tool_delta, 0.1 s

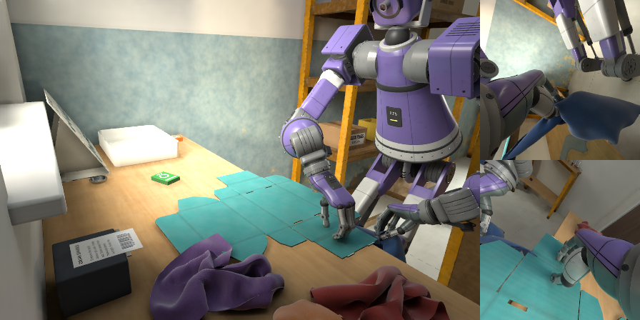R 240 398 656, 0 100 0, 57 0 -82, 30, tips 16 23 124, 21 66 125, 4 69 125, -13 72 122. L 428 492 763, -51 86 3, 13 11 -98, 0, tips 2 -40 123, 21 -46 124, 9 -53 129, -13 -46 121. Base. Camera 1155, 1 33 94, 100 -2 0

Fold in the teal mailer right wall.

R501497519500500500498t499503500i500502501m500500500 L504499501501502500500t517468486i498516491m496516491r500499501 B500500500
